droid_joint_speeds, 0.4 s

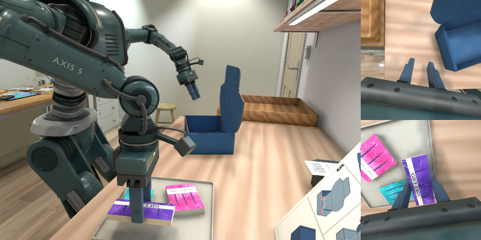R joints 61 102 -88 115 83 -63 22, 274 -489 62, 1 -1 -100, -13 -99 1, 47. L joints 107 66 -123 128 64 -51 43, 431 223 138, 42 -20 -89, -47 -88 -2, 30. Torso joints 411. Base. Camera 333 -884 345, 3 96 -28, 100 -2 2

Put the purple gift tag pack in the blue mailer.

[0.17, -0.41, 0.18, 0.33, -0.12, -0.43, 0.65, 0.61, 0.00, 0.00, 0.00, 0.00, 0.00, 0.00, 0.00, 0.73, 0.000, 0.000, 0.000, 0.000]
